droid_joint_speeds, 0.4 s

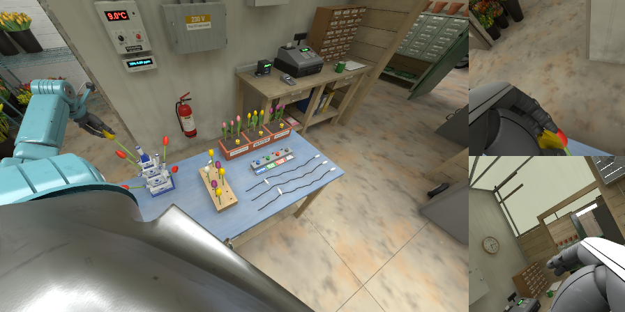R joints 96 50 -38 126 -127 79 -61, 435 -153 854, 57 79 -22, 81 -51 27, 96, tips 15 -12 123, 21 106 124, 4 106 125. L joints -22 58 60 72 41 -91 70, 204 769 348, 38 -25 -89, 34 -86 39, 20, tips 15 -30 124, 21 -64 125, 4 -67 125. Torso joints 522. Base. Head 34 49. Camera 83 44 776, 55 37 -75, 56 -83 0

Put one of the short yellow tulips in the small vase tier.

[0.00, 0.00, 0.00, 0.00, 0.00, 0.00, 0.00, 0.00, 0.000, 0.000, 0.000, 0.000, 0.000, 0.000, 0.000, 0.000, 0.000, -0.07, 0.01, -0.07, 0.05, 0.01, 0.04, 0.06, 0.82, 0.000, 0.000, 0.000, 0.000, 0.000, 0.000, 0.000, 0.000, 0.000, -0.001, 0.000, 0.000, 0.000, 0.00, 0.00]
